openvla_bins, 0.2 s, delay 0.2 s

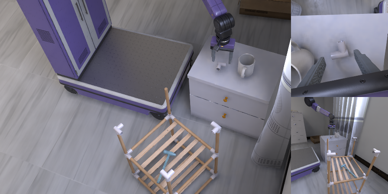R 387 -190 1914, 13 55 82, -95 -16 26, 71. Camera 2018, -13 -56 -82

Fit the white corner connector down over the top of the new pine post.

129 132 135 128 128 128 155
